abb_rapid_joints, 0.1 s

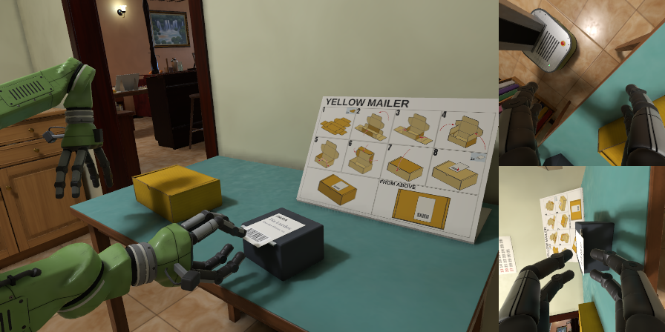R joints -9 -27 18 91 91 20 81, 553 -200 83, 97 -15 -17, -17 2 -99, 26, tips 18 -21 147, 18 21 146, -18 20 147, -18 -21 146. L joints 6 -13 81 36 125 150 -27, 475 214 125, -16 -13 -98, 76 62 -20, 126, tips 18 74 147, 18 -74 147, -18 -74 146, -18 74 147. Torso joints 720. Base. Camera 196 -623 388, 67 68 -29, 70 -71 -8
T_ROB_R: MoveAbsJ [-8.7,-27.2,18.5,90.6,91.2,19.9,81.3], vmax, fine, tool0;
T_ROB_R: g_MoveTo 25.8;
T_ROB_R: Set_thumb [18.3,-20.8,146.7];
T_ROB_R: Set_index [18.4,21.0,146.3];
T_ROB_R: Set_middle [-18.4,20.4,146.7];
T_ROB_R: Set_ring [-18.4,-20.6,146.4];
T_ROB_L: MoveAbsJ [6.4,-13.2,81.2,35.8,124.9,150.2,-26.9], vmax, fine, tool0;
T_ROB_L: g_MoveTo 126.1;
T_ROB_L: Set_thumb [18.3,74.4,147.0];
T_ROB_L: Set_index [18.4,-74.3,146.7];
T_ROB_L: Set_middle [-18.4,-74.2,146.4];
T_ROB_L: Set_ring [-18.4,73.8,146.7];
Set_torso [720.3];
Set_base [0.0,0.0,0.0];

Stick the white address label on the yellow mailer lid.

T_ROB_R: MoveAbsJ [-7.2,-23.2,17.7,86.8,91.2,18.1,82.1], vmax, fine, tool0;
T_ROB_R: g_MoveTo 25.7;
T_ROB_R: Set_thumb [18.3,-20.7,147.0];
T_ROB_R: Set_index [18.4,21.3,146.4];
T_ROB_R: Set_middle [-18.4,20.6,146.5];
T_ROB_R: Set_ring [-18.4,-20.5,146.5];
T_ROB_L: MoveAbsJ [6.5,-13.3,81.4,35.8,124.9,150.3,-27.0], vmax, fine, tool0;
T_ROB_L: Set_thumb [18.3,73.9,146.9];
T_ROB_L: Set_index [18.4,-74.6,146.7];
T_ROB_L: Set_middle [-18.4,-74.3,146.3];
T_ROB_L: Set_ring [-18.4,73.6,146.9];
Set_base [0.1,0.1,0.0];
